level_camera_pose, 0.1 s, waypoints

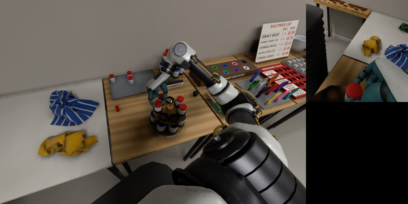R 36 438 349, 13 91 -39, -95 0 -32, 17, tips 16 25 124, 16 68 125, 7 45 62, -10 43 56, -22 42 51. Base. Head -37 48. Camera 630, 2 78 63, 100 -3 0
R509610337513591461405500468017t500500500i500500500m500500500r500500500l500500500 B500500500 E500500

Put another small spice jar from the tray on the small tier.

R509611337513591461405500469002t500503500i500497500m500500501 E505498
